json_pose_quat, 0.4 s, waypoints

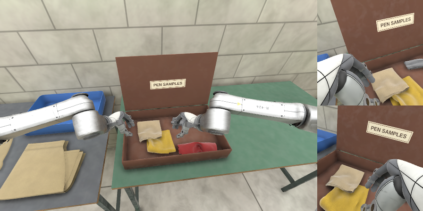R 517 -143 970, 0 39 -92, 100 -1 0, 35, tips 14 25 134, 25 76 135, 7 77 135, -11 44 72. L 540 72 987, 0 -43 -90, -100 0 0, 35, tips 14 -25 134, 25 -76 135, 7 -76 135, -11 -44 72. Base. Camera 135 -10 1511, 72 -9 -69, -12 -99 0
{"right": {"position": [0.517, -0.143, 0.970], "rotation": [0.141, -0.695, -0.690, -0.143], "gripper": 0.035, "thumb": [0.014, 0.025, 0.134], "index": [0.025, 0.076, 0.135], "middle": [0.007, 0.077, 0.135], "ring": [-0.011, 0.044, 0.072]}, "left": {"position": [0.540, 0.072, 0.987], "rotation": [0.156, 0.690, -0.689, 0.157], "gripper": 0.035, "thumb": [0.014, -0.025, 0.134], "index": [0.025, -0.076, 0.135], "middle": [0.007, -0.076, 0.135], "ring": [-0.011, -0.044, 0.072]}, "base": [0.000, 0.000, 0.000]}

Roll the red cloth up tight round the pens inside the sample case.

{"right": {"position": [0.515, -0.149, 0.974], "rotation": [0.134, -0.697, -0.692, -0.134]}, "left": {"position": [0.540, 0.074, 0.993], "rotation": [0.160, 0.689, -0.689, 0.159], "thumb": [0.015, -0.025, 0.134], "index": [0.026, -0.076, 0.136], "ring": [-0.011, -0.044, 0.071]}}
